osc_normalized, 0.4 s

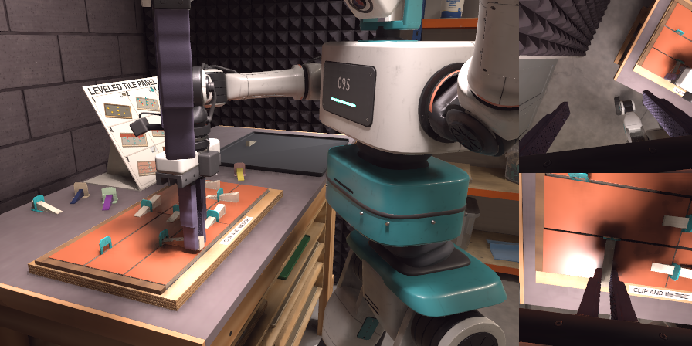R 427 32 949, 0 0 -100, -58 -81 0, 14. L 458 268 1192, 0 0 -100, 0 -100 0, 128. Base. Camera 475 685 1277, -23 -92 -31, -97 24 -1

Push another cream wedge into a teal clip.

[0.049, -0.038, -0.007, 0.000, 0.000, 0.000, 1.00, 0.000, 0.000, 0.000, 0.000, 0.000, 0.000, -1.00, 0.000, 0.000, 0.000]
